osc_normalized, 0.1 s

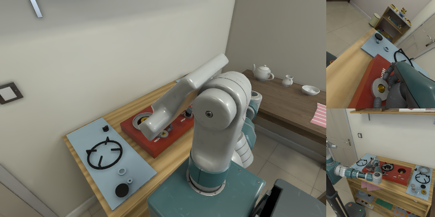R 411 -228 922, 1 3 -100, 8 100 3, 28, tips 16 18 107, 16 77 108, 6 45 63, -10 43 56, -22 42 51. Base. Camera -24 183 1558, 57 -55 -61, -71 -70 -4

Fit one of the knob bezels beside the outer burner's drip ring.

[0.000, 0.002, 0.007, 0.000, 0.000, 0.000, 0.43, 0.000, -0.012, 0.003, -0.003, 0.016, 0.003, 0.000, 0.000, 0.000, 0.000, 0.000, 0.000, 0.000, 0.000, 0.000, 0.000, 0.000, 0.000]
